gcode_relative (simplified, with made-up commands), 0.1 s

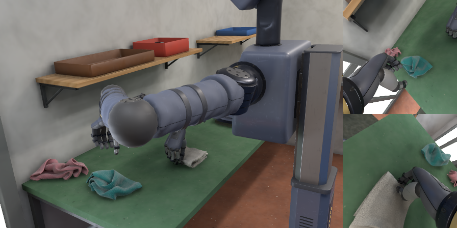R 414 -55 21, 0 -24 -97, -1 97 -24, 1, tips 15 46 120, 22 61 126, 4 61 125, -13 55 122, -28 56 110. L 458 289 213, 0 0 -100, -89 45 0, 41, tips 15 -19 124, 21 -75 125, 4 -75 125, -13 -75 122, -28 -78 109. Base. Camera -252 993 647, 53 -79 -32, -84 -54 -5

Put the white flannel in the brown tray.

T1 G91 G1 X-0.1 Y-4.2 Z9.0 A0.5 B0.3 C-0.5 S0.0
